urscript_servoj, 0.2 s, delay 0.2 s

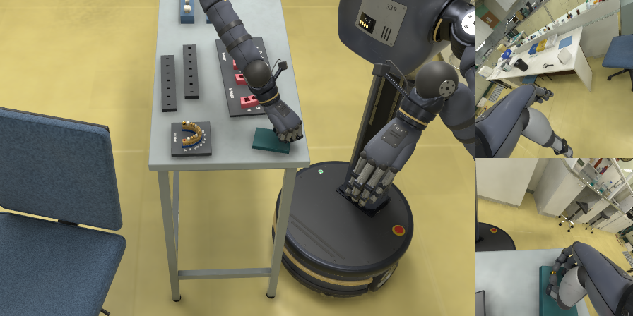R joints 85 41 -126 118 89 -24 -33, 338 -73 10, 0 0 -100, -16 99 0, 0, tips 18 36 106, 19 56 108, 6 43 68, -10 41 61, -21 40 55. L joints 60 49 -24 112 56 -107 34, 533 298 334, 0 0 -100, -100 0 0, 96, tips 15 12 123, 21 -106 124, 4 -106 125, -13 -107 122, -28 -104 102. Torso joints 747. Base. Camera 1223 611 1178, -47 -46 -75, -73 69 3
servoj([1.4881, 0.7224, -2.1914, 2.0557, 1.5454, -0.4199, -0.5734]) # right
rq_move(255) # right
set_thumb([0.018, 0.036, 0.106]) # right
set_index([0.019, 0.056, 0.108]) # right
set_middle([0.006, 0.043, 0.068]) # right
set_ring([-0.010, 0.041, 0.061]) # right
set_little([-0.021, 0.040, 0.055]) # right
servoj([1.0421, 0.8485, -0.4209, 1.9628, 0.9738, -1.8732, 0.5975]) # left
rq_move(0) # left
set_thumb([0.015, 0.012, 0.123]) # left
set_index([0.021, -0.106, 0.124]) # left
set_middle([0.004, -0.106, 0.125]) # left
set_ring([-0.013, -0.107, 0.122]) # left
set_little([-0.028, -0.104, 0.102]) # left
set_torso([0.747])
set_base([0.000, 0.000, 0.0000])

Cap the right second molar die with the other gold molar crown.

servoj([1.5016, 0.7290, -2.1861, 2.0699, 1.5487, -0.4307, -0.5660]) # right
set_thumb([0.018, 0.037, 0.106]) # right
set_index([0.019, 0.055, 0.107]) # right
set_middle([0.006, 0.043, 0.069]) # right
set_ring([-0.010, 0.041, 0.062]) # right
set_little([-0.021, 0.040, 0.056]) # right
set_base([0.000, 0.000, -0.0001])
